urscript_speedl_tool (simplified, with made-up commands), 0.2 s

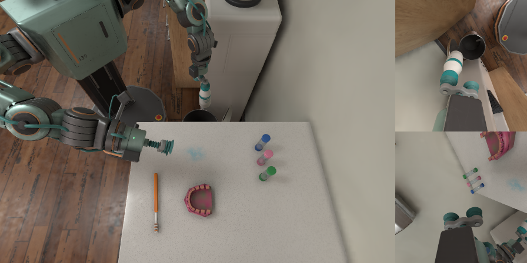R -56 446 170, 94 32 -11, -29 93 24, 40. L 26 652 532, 4 100 -4, -66 6 75, 0. Camera 1559, 2 90 43, 100 -2 0

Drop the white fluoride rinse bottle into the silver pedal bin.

right: speedl(in_tool([0.000, 0.000, 0.000, 0.00, 0.00, 0.00]), a=5)
right: rq_move(0)
left: speedl(in_tool([-0.028, 0.092, 0.215, 0.00, -0.01, -0.11]), a=5)
left: rq_move(255)
